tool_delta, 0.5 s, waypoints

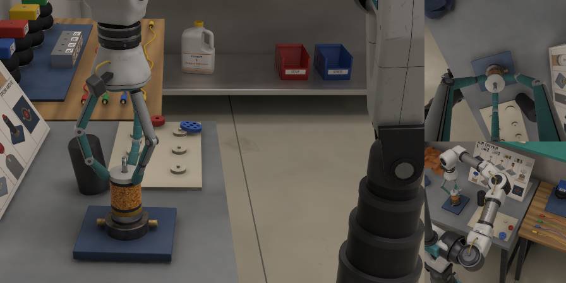R -124 482 850, -1 100 0, -69 0 72, 42, tips 0 -28 198, 24 13 199, -24 14 199. Base. Camera 606, 1 45 89, 100 -2 0

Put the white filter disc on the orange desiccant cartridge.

R448532485501502517512t500493500i508504500m494504500 B500500500
